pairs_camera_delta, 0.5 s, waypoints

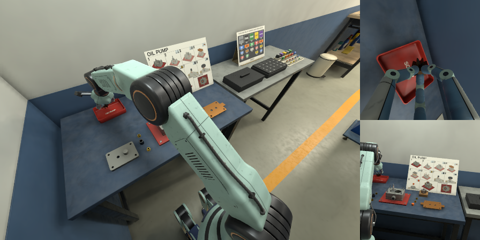R -411 -93 708, -44 24 86, 26 -89 38, 7, tips 0 -11 146, 10 6 146, -10 6 146. Camera 554, 0 -65 -76

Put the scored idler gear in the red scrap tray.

position x=-1 y=+17 z=+21 rotation rx=+0.0 ry=-0.1 rz=+0.7 grip=-7 thumb thumb_x=+0 thumb_y=+10 thumb_z=-5 index index_x=-13 index_y=-8 index_z=-8 middle middle_x=+13 middle_y=-7 middle_z=-8
